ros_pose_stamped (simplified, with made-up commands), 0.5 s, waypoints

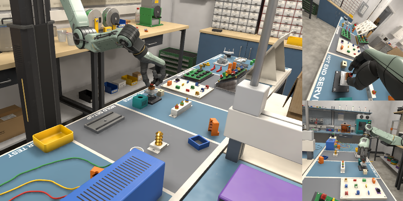R 667 -155 971, 4 4 -100, 63 78 6, 21, tips 20 36 148, 31 76 150, 8 77 150, -13 49 79. Camera 1037 -1266 1412, -29 86 -41, 94 34 6
pose: {position: {x: 0.6673, y: -0.1552, z: 0.9707}, orientation: {x: 0.332, y: 0.943, z: 0.026, w: 0.010}}
gripper: {position: 0.0214}
thumb: {thumb_x: 0.0195, thumb_y: 0.0360, thumb_z: 0.1484}
index: {index_x: 0.0311, index_y: 0.0764, index_z: 0.1498}
middle: {middle_x: 0.0079, middle_y: 0.0766, middle_z: 0.1500}
ring: {ring_x: -0.0134, ring_y: 0.0486, ring_z: 0.0793}

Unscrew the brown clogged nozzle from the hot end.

pose: {position: {x: 0.6668, y: -0.1541, z: 0.9698}, orientation: {x: 0.661, y: 0.749, z: 0.022, w: 0.019}}
gripper: {position: 0.0218}
thumb: {thumb_x: 0.0195, thumb_y: 0.0361, thumb_z: 0.1484}
index: {index_x: 0.0311, index_y: 0.0762, index_z: 0.1498}
middle: {middle_x: 0.0080, middle_y: 0.0765, middle_z: 0.1500}
ring: {ring_x: -0.0134, ring_y: 0.0482, ring_z: 0.0791}
